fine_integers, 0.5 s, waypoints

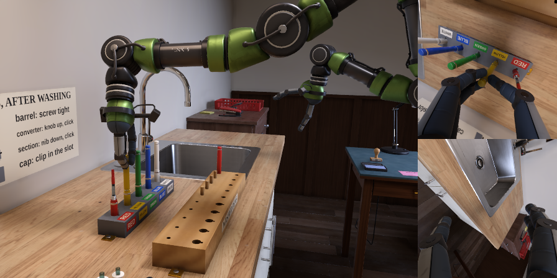R 393 -338 202, 67 -27 -70, 64 -26 72, 126, tips 0 -75 146, 12 74 147, -12 74 147. L 715 311 144, 7 -27 -96, -28 92 -28, 1, tips 0 9 145, 12 -9 146, -12 -10 146. Base. Camera 306 1034 365, 27 -94 -20, -96 -28 2
39271,-33815,20151,20070,13479,5746,12610,0,-7487,14558,1151,7368,14672,-1152,7368,14672,71480,31075,14412,-4494,30455,-4290,118,0,860,14458,1151,-894,14592,-1151,-1041,14587,0,0,0

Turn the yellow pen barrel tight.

39310,-33868,20119,20008,13635,5756,12610,0,-7483,14560,1152,7361,14675,-1151,7361,14675,71920,30996,14412,15011,28799,-3886,0,0,-60,14113,1151,-72,14253,-1151,-244,14284,-2,5,-1
